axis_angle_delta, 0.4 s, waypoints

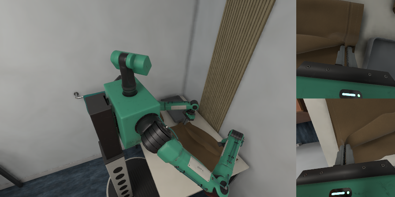R 606 -336 93, -8 -1 -100, 12 99 -2, 3. L 570 70 66, -32 3 -95, 11 99 -1, 7. Base. Camera -133 -599 1080, 35 71 -62, 89 -46 -2

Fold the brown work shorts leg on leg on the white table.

right position: 2.9 -0.4 -3.2; rotation: 0.23 0.97 0.03 4.7; gripper: 0.0
left position: 1.5 -0.2 -1.7; rotation: 0.07 1.00 0.01 5.9; gripper: 0.5
base: 0.0 0.0 0.0
